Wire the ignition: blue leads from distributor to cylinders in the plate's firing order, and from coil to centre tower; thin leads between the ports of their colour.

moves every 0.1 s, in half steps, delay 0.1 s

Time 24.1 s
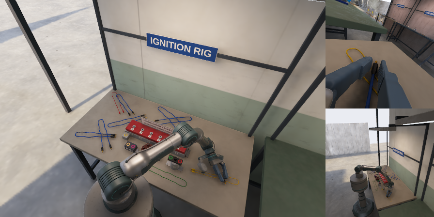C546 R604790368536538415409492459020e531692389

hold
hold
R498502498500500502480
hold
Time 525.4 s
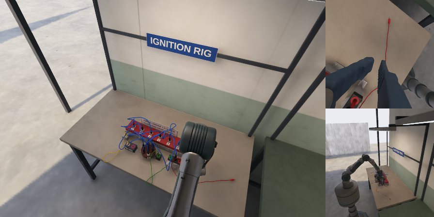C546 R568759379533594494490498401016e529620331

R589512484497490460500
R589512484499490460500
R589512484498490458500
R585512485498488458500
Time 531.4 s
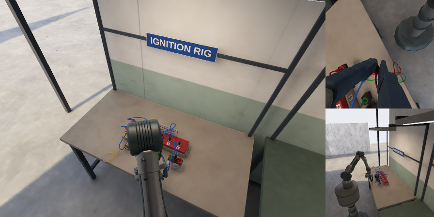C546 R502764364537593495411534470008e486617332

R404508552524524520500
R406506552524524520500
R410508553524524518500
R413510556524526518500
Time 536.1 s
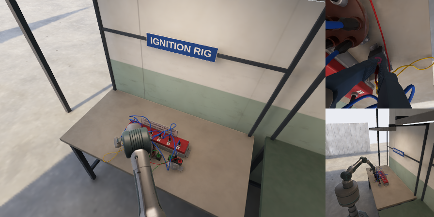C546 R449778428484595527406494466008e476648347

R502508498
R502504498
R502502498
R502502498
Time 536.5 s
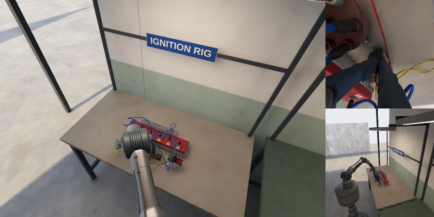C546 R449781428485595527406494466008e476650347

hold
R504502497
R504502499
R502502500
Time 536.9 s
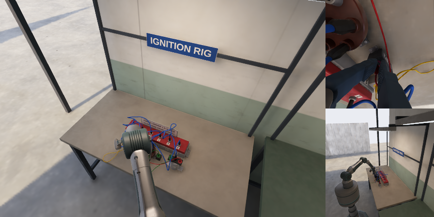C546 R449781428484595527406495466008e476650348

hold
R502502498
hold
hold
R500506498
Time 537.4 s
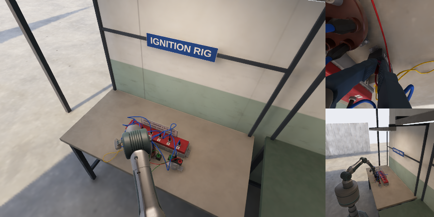C546 R449781428485595527406495466008e476650348

R499508496
hold
R503506493
R505506495
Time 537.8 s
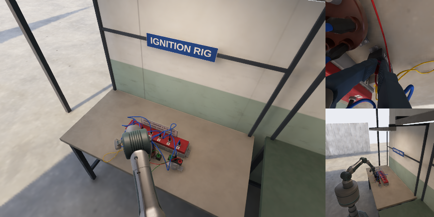C546 R449781428484595528406495466008e476650348

hold
R506506497
R504506499
hold
R502506498
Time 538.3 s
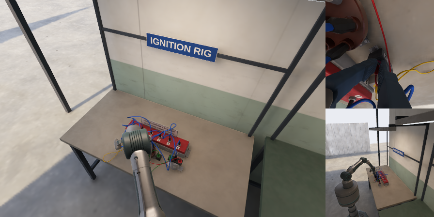C546 R449781428484595528406494466008e476651348

hold
hold
R503506495
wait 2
R504506491487500496500
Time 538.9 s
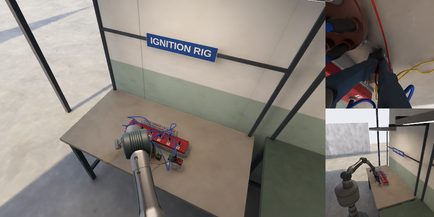C546 R449781428484595528406495466008e476650348

R506506487476500492500
R506506487472500491500
R506506489470498491500
R506508489470498491500
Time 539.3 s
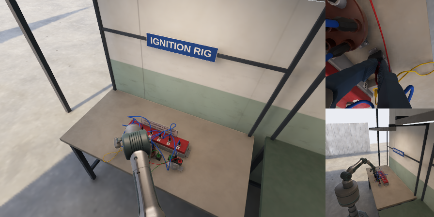C546 R449781427488598517406495466008e475654349

R506510489472498491500
R506520491482500493500
R504528491491500496500
R504534491
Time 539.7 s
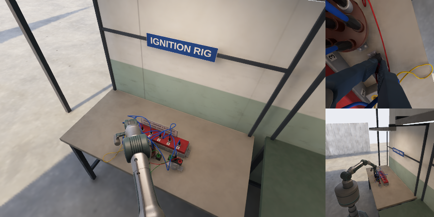C546 R449781427493600500406494466007e475664351

R505536493
R505532493
hold
hold
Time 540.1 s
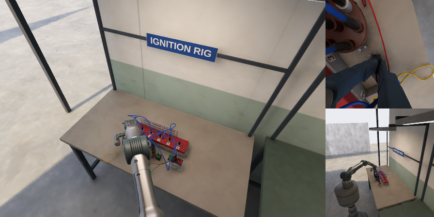C546 R449782426494600500406494466007e474666351

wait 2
R503520493
R503512495
R503502495
R503494495
hold
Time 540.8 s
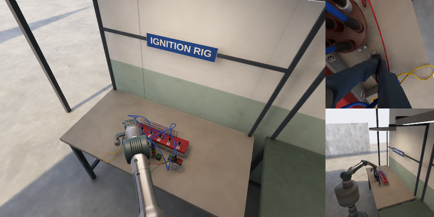C546 R449782426494600499406494466007e474665351

R504492497
hold
hold
R502504498
R502514498
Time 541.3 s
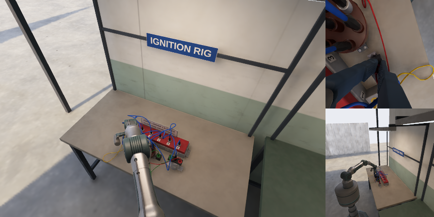C546 R449782426495600498406494467007e474665351

R502522498
R502530498
R502532498502500502500
R504532497507500503500
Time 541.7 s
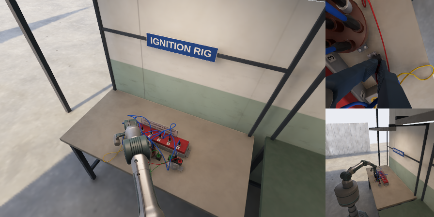C546 R449782426494600500406494466007e474666351

R503532495499500506500
R503530495489500506500
R501530496482500501500
R501530496482500493500
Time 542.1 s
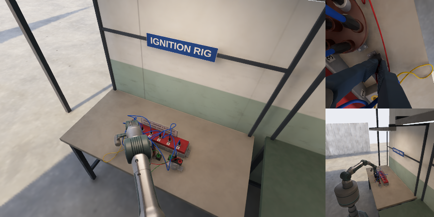C546 R449782426490599501406491466006e476664351

R501530496490500488500
R501532496497500484500
R502532498506500489500
R501532496509498496500
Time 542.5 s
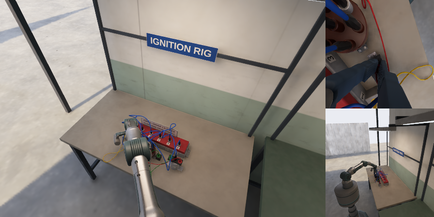C546 R449782426496600497406496467006e474669351

R501532496503498504500
R501530496493500507500
hold
hold
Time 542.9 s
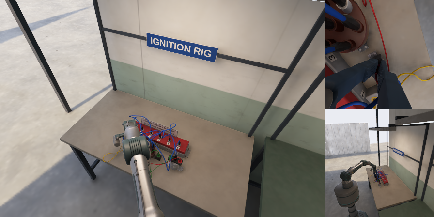C546 R449782426495600501406496466006e474665351

hold
R501520496
R501512496
R503502495
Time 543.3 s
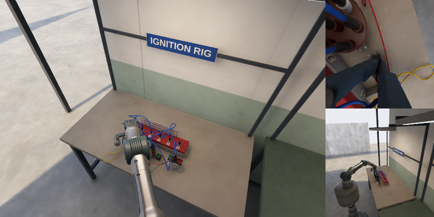C546 R449782426495600500406495466006e474666351

R503494495
hold
R502494498
hold
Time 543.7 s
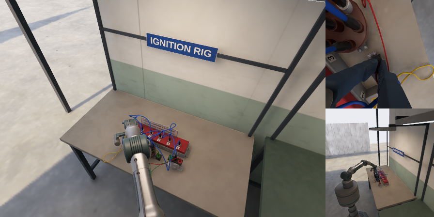C546 R449782426495600499406495467007e474665351

hold
hold
R504496497500500500510
R504498497
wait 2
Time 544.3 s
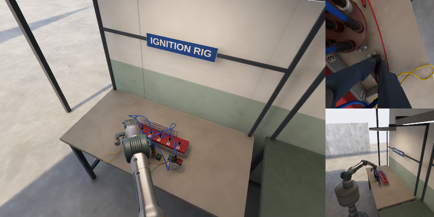C546 R449782426495600499406494467017e474664351

R502496498
R501490496
R501480494
R503466491
R502458489
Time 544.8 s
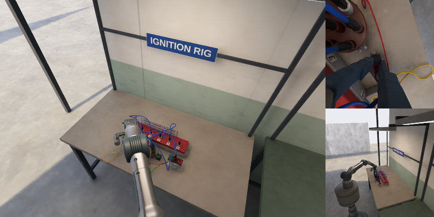C546 R449781426495600499406495467017e474663350

R498460486504506499500
R493470483510514498500
R491478485516522499500
R494482487520528498500
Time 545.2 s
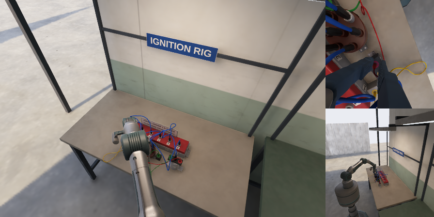C546 R449774424495600502404496471017e474653348

R494484487522530498500
R491486485524532498523
R491488485524532498500
R491490485522530498500
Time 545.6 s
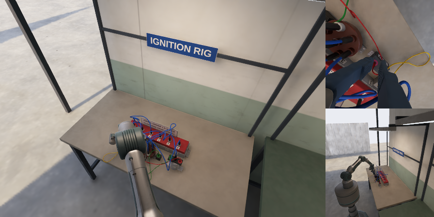C546 R447771422498598518400500492018e471643343

R492492489518526499500
R494494491514520499500
R496494491512516500500
R496494491512516500500
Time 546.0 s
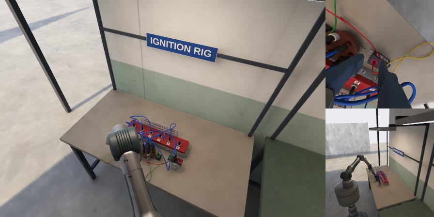C546 R445770420504595531401501510040e467638340

R496494489514520498500
R494494489516522497500
R496494491512516500500
R499494496
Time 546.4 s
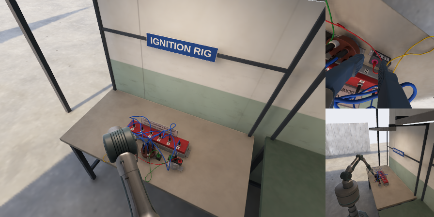C546 R443769418510592539403500523040e463637337

hold
hold
hold
hold
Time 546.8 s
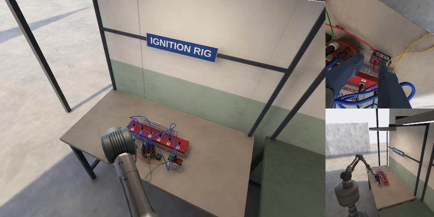C546 R443769418510591541403499526040e462636337

hold
R501498496
hold
hold
hold
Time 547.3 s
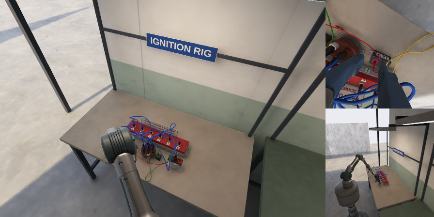C546 R443769417510591541403499526040e462636337

hold
hold
hold
R496488468504502497500
R491482439506504497500
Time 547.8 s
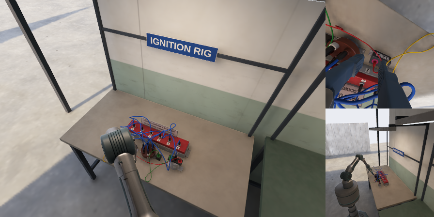C546 R443769417510591541403499526040e462636337

R490476433509504496500
R496478446513506496500
R500478453515508493500
R504476453517510493535
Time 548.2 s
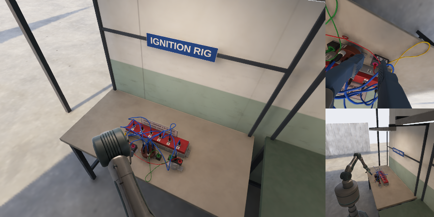C546 R441765406514587547404500529040e458629330

R517456448523512492500
R534438443528516489500
R544426441532516486500
R547428443530516486500
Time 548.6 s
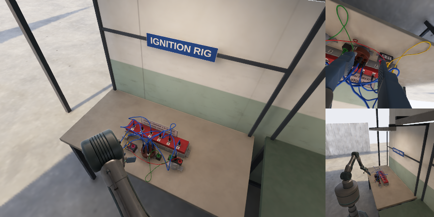C546 R444757396523578558407500537074e454622322

R544434451528516489500
R538444461523514490500
R524468475513508494500
R510486490506504497500
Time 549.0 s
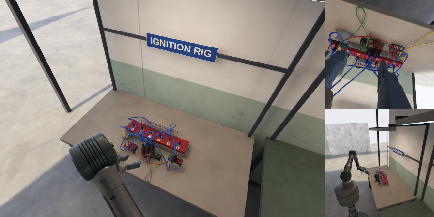C546 R452744386535563569411499545075e452615314

hold
hold
hold
hold
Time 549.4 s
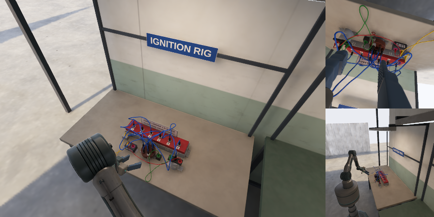C546 R453743385537561570412499547075e451615313

hold
hold
hold
hold
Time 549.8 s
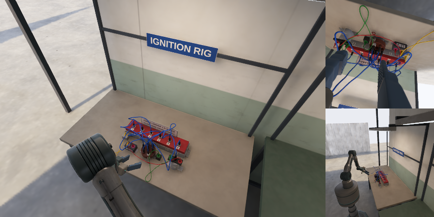C546 R453743385537561570412499547075e451615313

hold
hold
hold
hold
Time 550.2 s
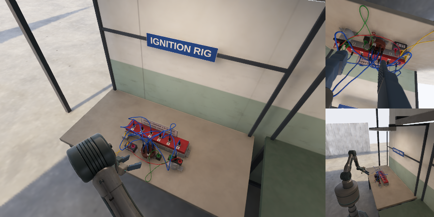C546 R453743385537561570412499547075e451615313

hold
hold
hold
hold
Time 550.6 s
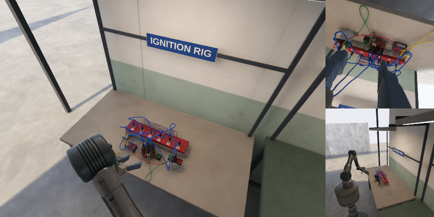C546 R453743385537561570412499547075e451615313

done
